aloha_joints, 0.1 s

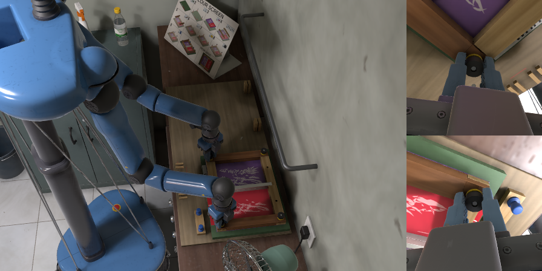R joints 52 9 100 0 -108 28, 330 -533 76, 0 0 -100, -98 -17 0, 23. L joints -52 44 43 0 -87 -28, 448 -251 75, 0 0 -100, -99 -17 0, 23. Torso joints 825. Base. Camera -119 -1191 1547, 31 55 -77, 87 -50 0
[-0.905, 0.769, 0.742, -0.005, -1.511, -0.494, 0.25, 0.901, 0.150, 1.738, -0.003, -1.888, 0.493, 0.25, 0.825, 0.000, 0.000, 0.000]

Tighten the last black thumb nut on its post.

[-0.903, 0.770, 0.740, -0.005, -1.514, -1.009, 0.19, 0.901, 0.147, 1.741, 0.000, -1.887, 1.003, 0.20, 0.825, 0.000, 0.000, 0.000]
